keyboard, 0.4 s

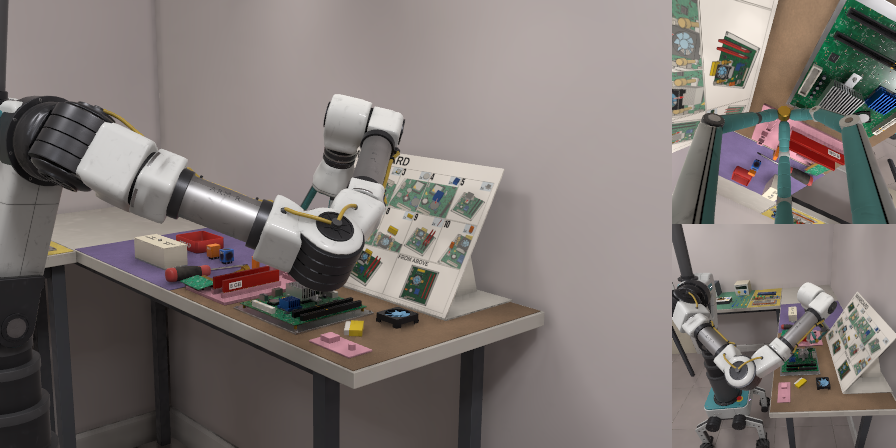R -28 413 1676, -16 91 37, -83 8 -55, 11, tips 0 -15 199, 12 8 199, -5 3 196. Base. Camera 510, 0 21 98, 100 0 0

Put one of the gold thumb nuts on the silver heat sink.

> a4 s27 i8 q18 l19 x11 index 0 1 0 middle 1 0 -1
